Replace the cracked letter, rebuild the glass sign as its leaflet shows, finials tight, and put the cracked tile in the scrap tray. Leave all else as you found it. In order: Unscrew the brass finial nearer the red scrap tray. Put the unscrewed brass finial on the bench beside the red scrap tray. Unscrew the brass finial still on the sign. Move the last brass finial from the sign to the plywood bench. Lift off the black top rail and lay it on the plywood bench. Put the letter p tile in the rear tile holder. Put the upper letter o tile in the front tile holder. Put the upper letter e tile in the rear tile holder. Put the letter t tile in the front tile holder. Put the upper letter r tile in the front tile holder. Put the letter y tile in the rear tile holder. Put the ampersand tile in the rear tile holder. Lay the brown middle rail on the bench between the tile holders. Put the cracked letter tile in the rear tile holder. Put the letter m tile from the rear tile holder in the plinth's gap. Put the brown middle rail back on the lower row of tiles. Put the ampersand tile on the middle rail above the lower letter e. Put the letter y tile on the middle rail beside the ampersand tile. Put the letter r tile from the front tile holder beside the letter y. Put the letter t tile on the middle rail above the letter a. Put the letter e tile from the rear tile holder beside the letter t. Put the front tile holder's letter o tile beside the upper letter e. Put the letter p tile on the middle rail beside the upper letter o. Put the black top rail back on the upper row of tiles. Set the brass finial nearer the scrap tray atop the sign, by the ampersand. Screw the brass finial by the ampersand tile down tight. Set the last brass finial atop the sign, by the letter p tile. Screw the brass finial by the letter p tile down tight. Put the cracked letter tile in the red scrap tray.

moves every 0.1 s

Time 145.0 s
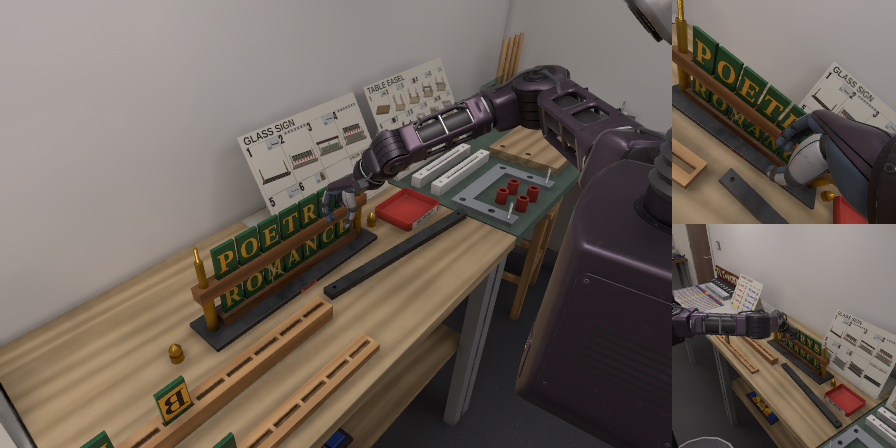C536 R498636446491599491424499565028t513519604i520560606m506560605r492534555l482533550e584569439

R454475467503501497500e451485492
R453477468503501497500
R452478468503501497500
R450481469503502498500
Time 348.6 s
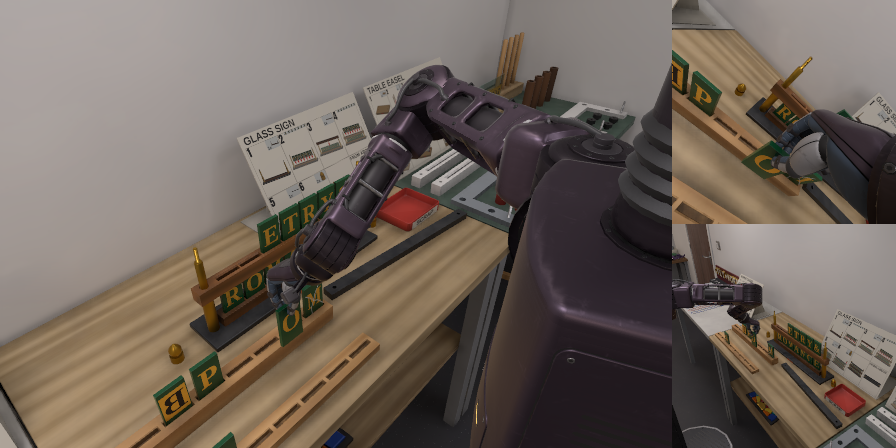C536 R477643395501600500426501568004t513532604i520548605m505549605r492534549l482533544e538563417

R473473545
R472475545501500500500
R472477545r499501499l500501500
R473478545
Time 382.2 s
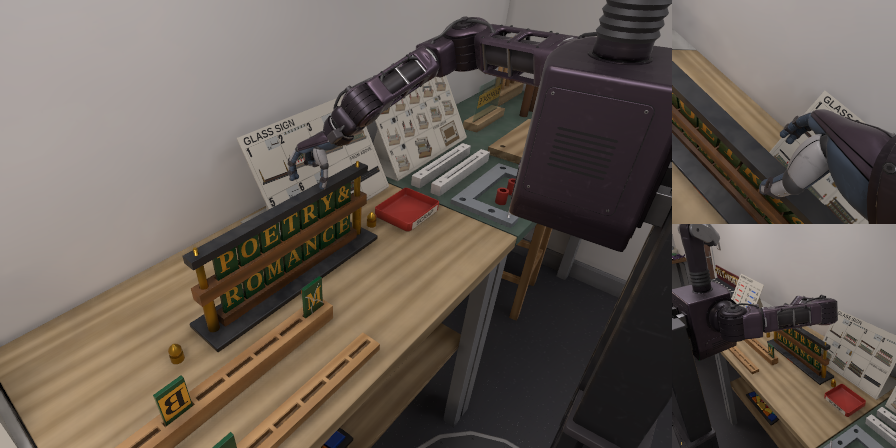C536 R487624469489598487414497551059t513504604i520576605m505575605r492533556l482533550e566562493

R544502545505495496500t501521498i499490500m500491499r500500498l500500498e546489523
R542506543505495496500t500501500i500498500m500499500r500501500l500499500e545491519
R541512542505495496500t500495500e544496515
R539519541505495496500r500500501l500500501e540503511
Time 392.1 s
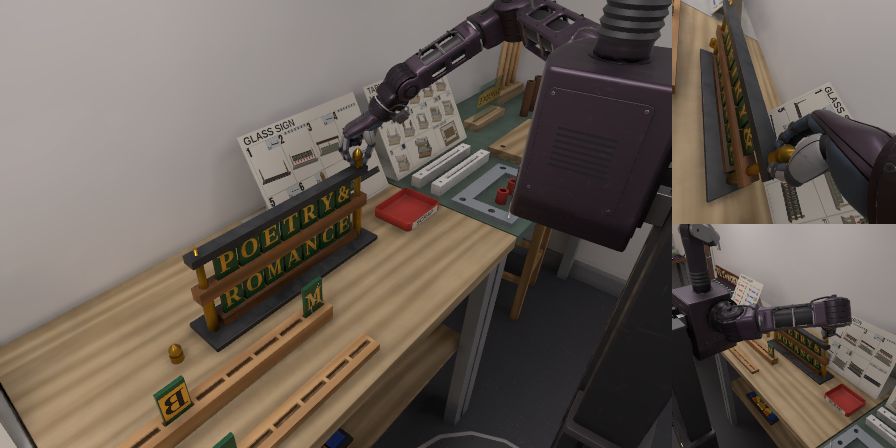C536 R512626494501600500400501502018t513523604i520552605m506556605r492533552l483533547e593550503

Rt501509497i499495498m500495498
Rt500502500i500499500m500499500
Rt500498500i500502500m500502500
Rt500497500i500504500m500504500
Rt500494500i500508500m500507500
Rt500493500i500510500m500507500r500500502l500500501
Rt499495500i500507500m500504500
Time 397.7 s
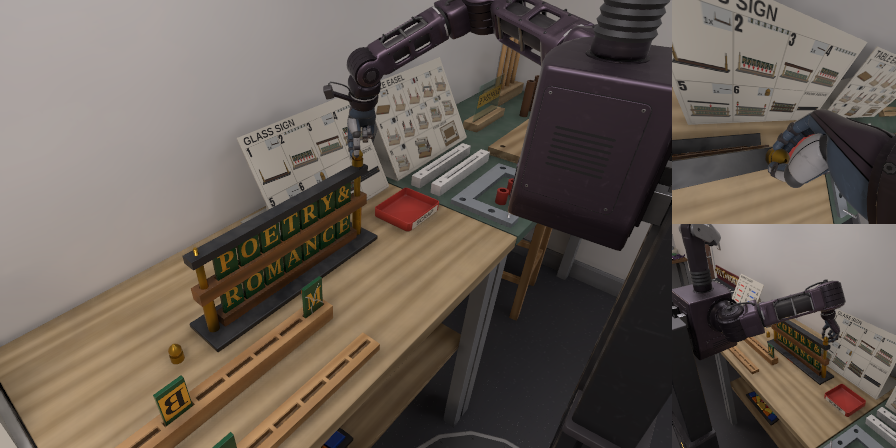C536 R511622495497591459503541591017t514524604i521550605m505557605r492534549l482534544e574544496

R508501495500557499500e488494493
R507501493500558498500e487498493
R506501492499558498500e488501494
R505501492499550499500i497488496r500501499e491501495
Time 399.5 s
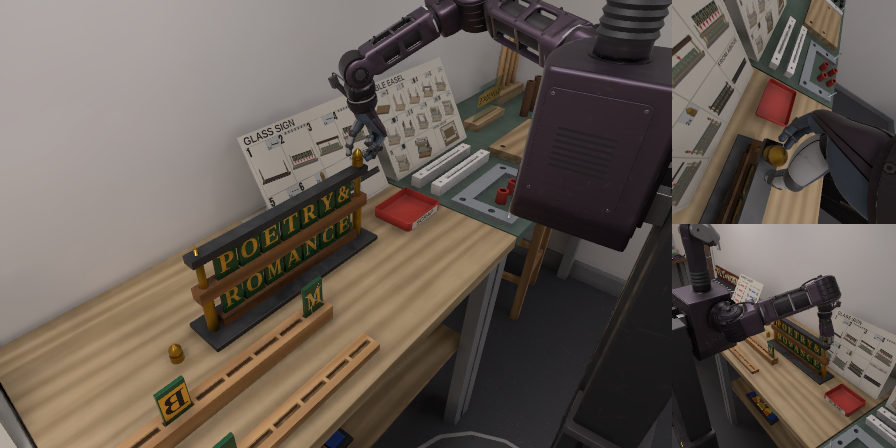C536 R512623494465591479579541546038t513515604i519567605m506564605r492534553l482533548e568543493

R498499500500454500500l500500501
R498499501500444500500r500500502l500500501e509500505
R498499501500442501500l500500501
R497499499500443501500l500500501e510500505
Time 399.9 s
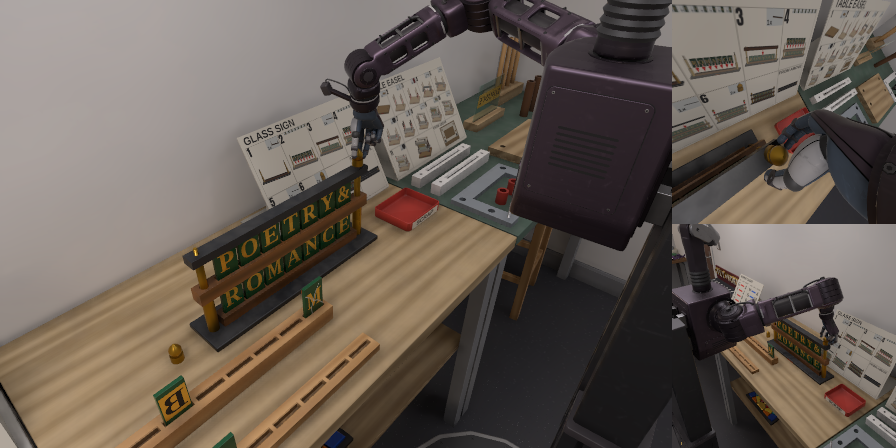C536 R512623495489591460525542588037t513514604i520564605m506564605r492534555l482533549e572543495

R497500498500443500500r500500501l501499501
R497499498501443500500
R497499498500443501500e512513508
R497499497500442501500
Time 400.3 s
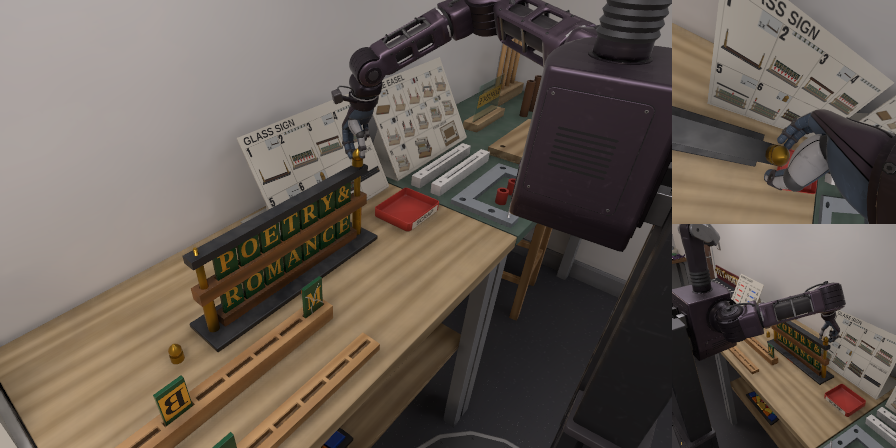C536 R512623494521591464453542578037t513514604i520564605m506564605r492534555l482533550e576546497

R498500497500443500500
R498500496500444500500
R499499495500443500500e502508502
R500499495500442500500e501507501
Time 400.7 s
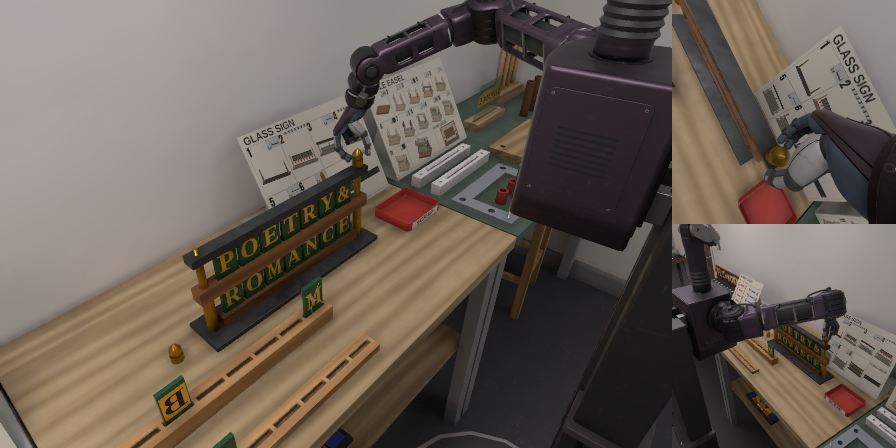C536 R512623494541591490412542521037t513514604i520564605m506564605r492534555l482533550e578550499

R500499495500442501500e500510501
R501500495500442501500e497511500
R501500496500442500500
R502500496500443500500
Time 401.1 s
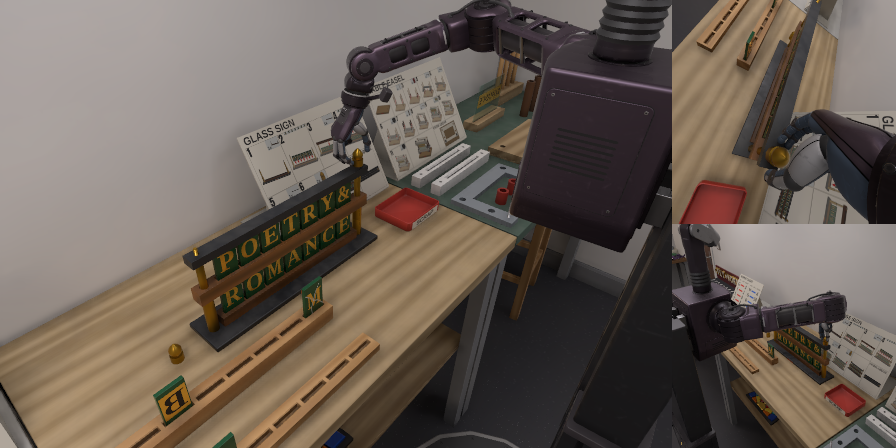C536 R512623494535591522424541450037t513514604i520564605m506564605r492534555l482533550e577554499

R502499496500442500500e493505497
R503500496501442500500e491502496
R503499497501442500500e492500496
R504499498500442500500e491493495
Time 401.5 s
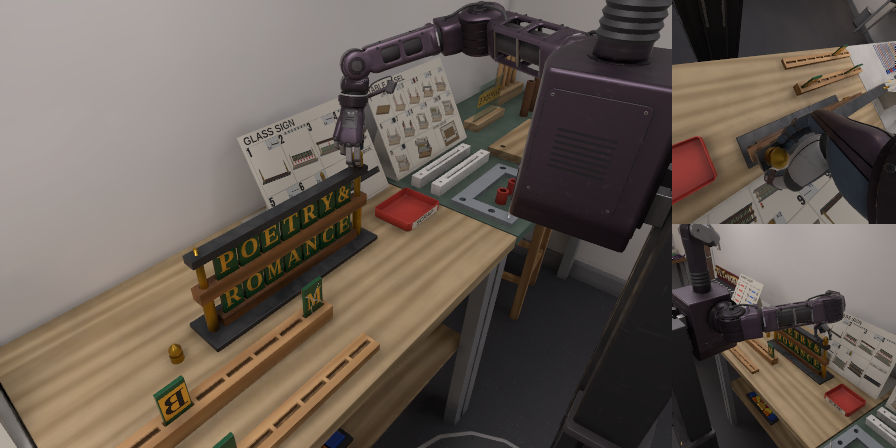C536 R512623494507591541484541410037t513514604i520564605m506564605r492534555l482533550e573556497

R504499499500442500500e487483493
R503500499500443500500e488482492
R502499499500449500500
R501499499500469500500
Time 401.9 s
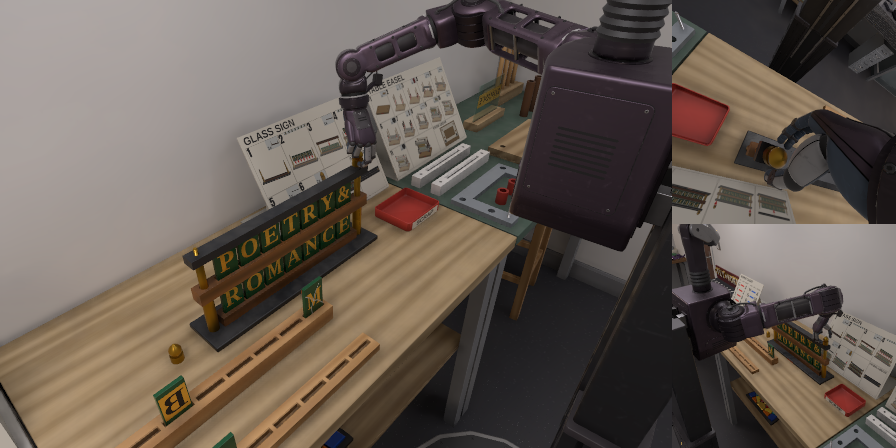C536 R512623494478591535548541423037t513514604i520564605m506564605r492534555l482533550e569550495

hold
hold
hold
Rt499502500i500499500m500498500
Rt499505500i500496500m500496500
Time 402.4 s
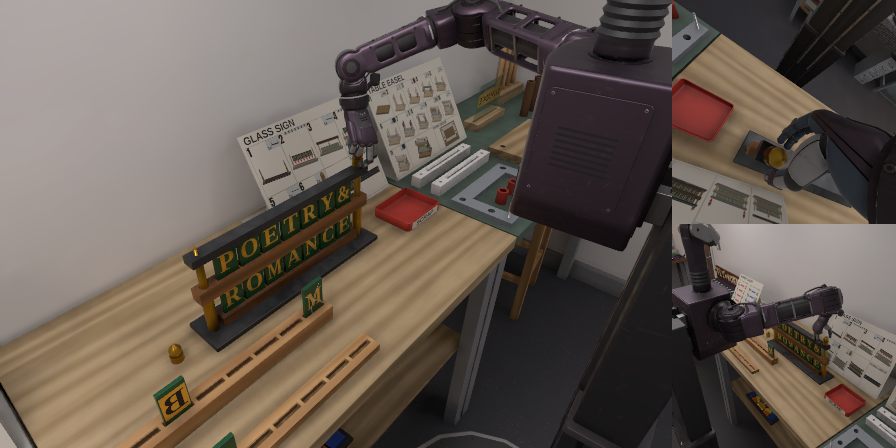C536 R512623494477591534551541424035t513515604i520563605m506563605r492534555l482533550e569551495

Rm500496500
Rt500504500i500496500m500496500
Rt500504500i500496500m500496500
Rm500496500
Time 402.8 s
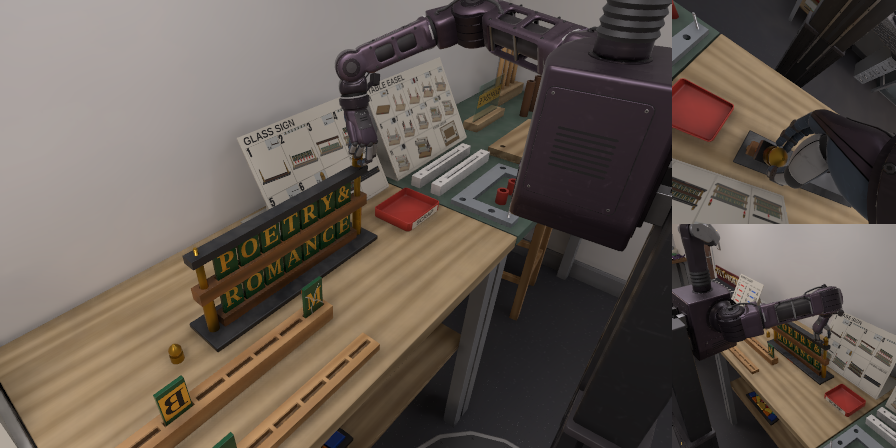C536 R512623494477591534551541424025t512520604i520558605m506558605r492534555l482533550e569551495

Rt500501500i500497500m500496500
Rt500499500i500497500m500496500
Ri500497500m500501500
R500500499500516500500i500496500m500501500
R498500498500538500500t501506499i500499500m500497499e502498501
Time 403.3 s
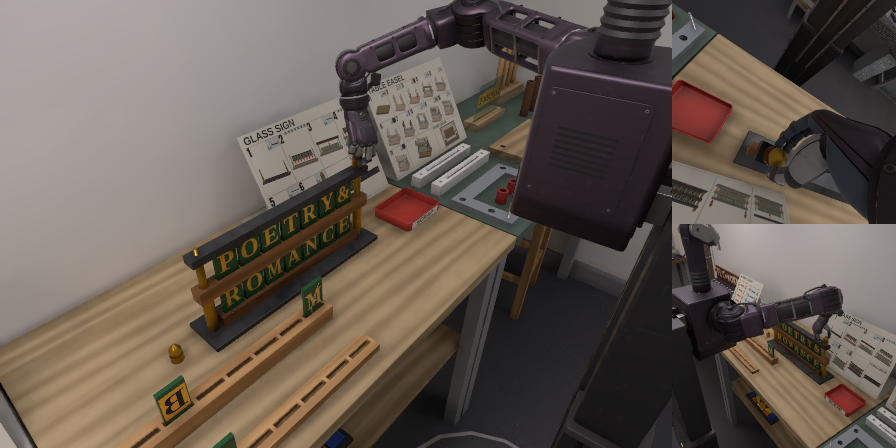C536 R512623494480591536545541421024t512519605i520555605m506557605r492534555l482533550e569551495

R497500498500552500500t501509499i500498500m500495499r500500498l500501499
R496499498500556500500t501509498l500500498e504493501
R496500499500557500500i499497499m499494498r500500497e504492501
R497500500500557500500t501509498i499496499m499493498l500500498e504490501
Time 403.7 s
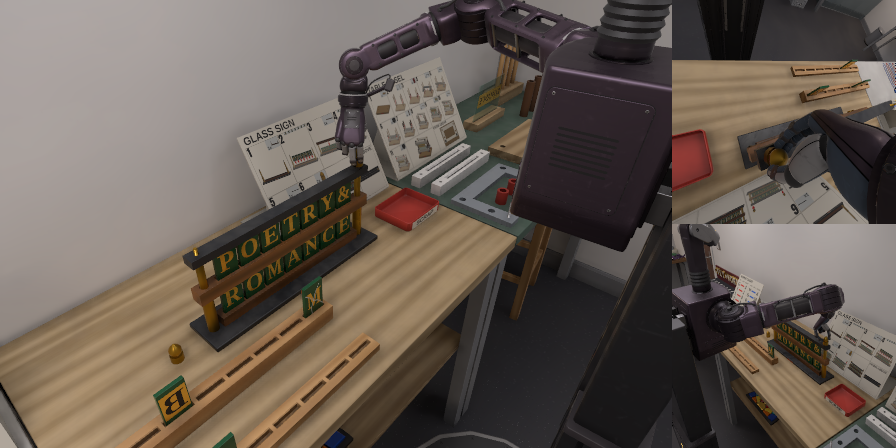C536 R512623494510591540478541412022t512521604i520554605m506556605r492534553l482533548e571549495

R498500501500557500500t501511498m499492498r500500498e507494503
R498500502500557500500t501512497r500500498l500501498e510500505
R499500502501557500500m500491497
R500501503501558500500r499501498e509499504
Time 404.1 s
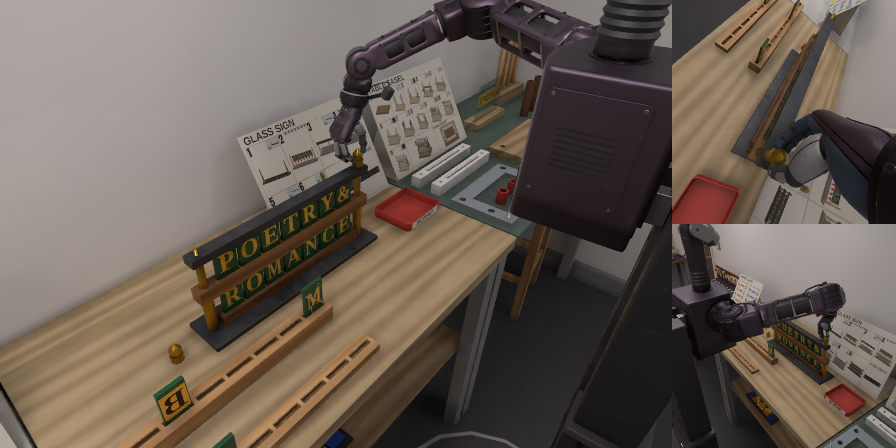C536 R511622494535591520421541455021t512522604i520554605m505557606r492534551l482534546e574547497

R501501503500557499500t501510498e508501504
R502501502500558499500
R503501502500557499500e506499502
R504501501501557499500
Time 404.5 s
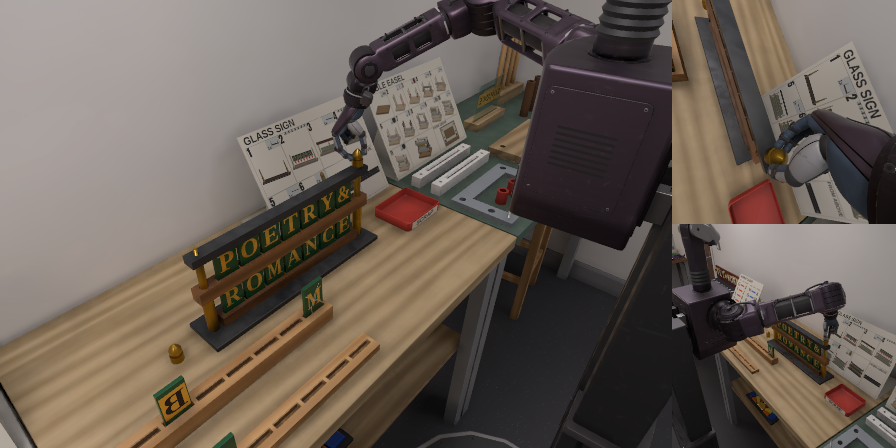C536 R511622494539591488412541525021t512522604i520554605m505557606r491535550l482534546e576546498

R505501501501558499500e503505502
R505501500501558499500e499502500
R506501499500558499500e496499498
R506501498500558499500e492496496
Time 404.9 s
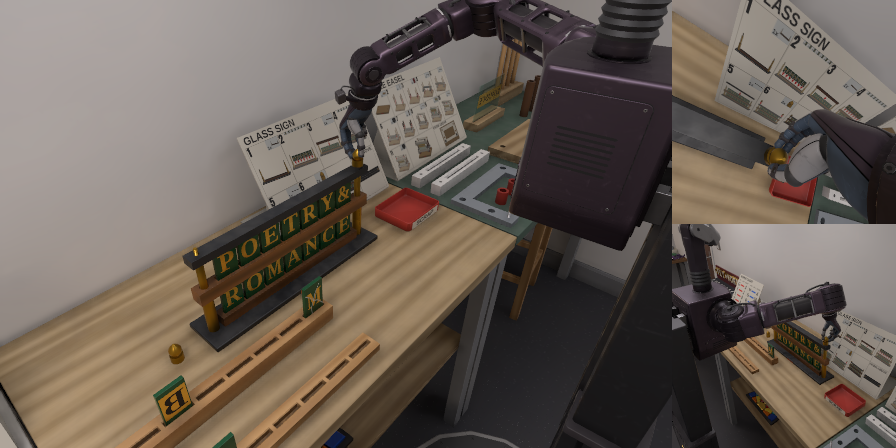C536 R511622495518591463459541581021t513523604i520554605m505557606r491535550l482534546e576546498

R506501497500557499500e492497496
R506501496500557499500e489498495
R505501495499557499500e487495493
R505501494499556499500
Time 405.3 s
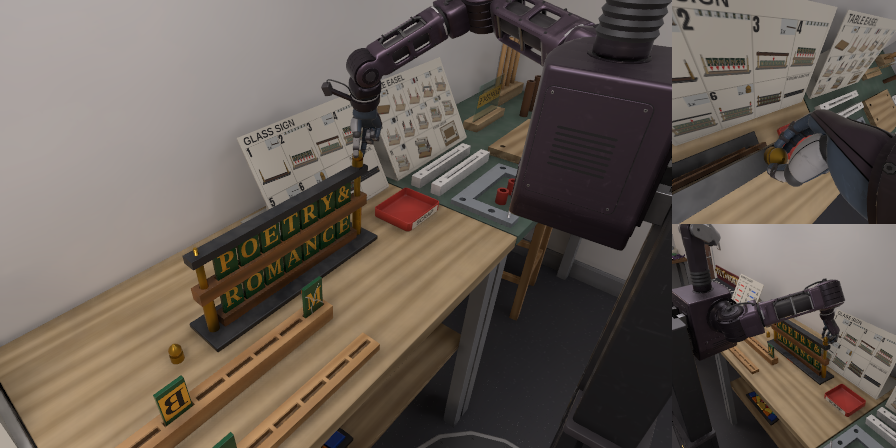C536 R512623495485591461531541586021t513522604i520554605m505557606r491535550l482534546e573544496

R504501494499557499500
R503501493499557499500
R502501494500541499500t499509498i499496499m500490497e491502496
R501501495500519499500e494500497
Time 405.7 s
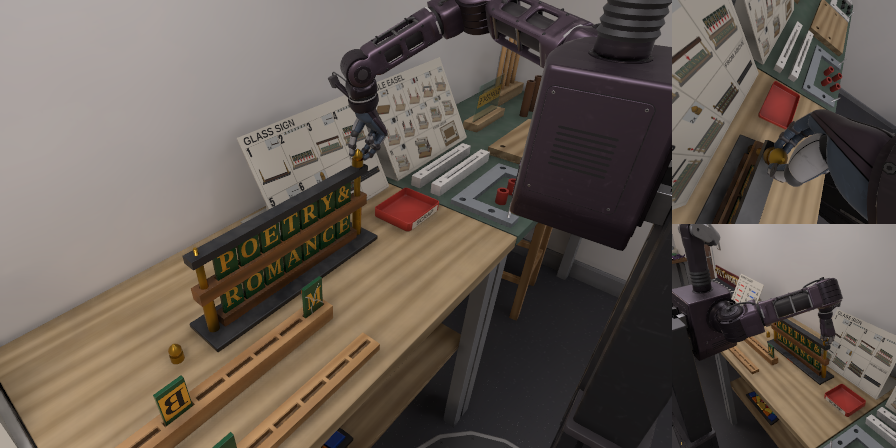C536 R512623495463591481580542544021t513522605i520554605m505556606r491535550l482534546e570544494

hold
Rt499511497
R499501496
Rt499507499i500498500m499494498
Rt500502500i500499500m500499500
Rt500498500i500502500m500502500
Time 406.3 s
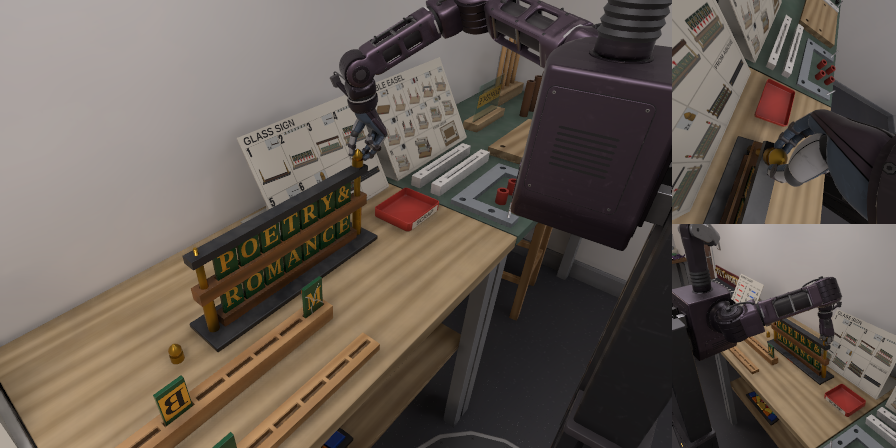C536 R513623495463591483582541540021t513521605i520553605m506556606r491535550l482534546e569544494

Rt500496500i500504500m500504500
Rt500493500i500508500m500507500r500500501
Ri500510500m500508499r500500502l500500501
Rt500497499i499512500m500505499r500500503
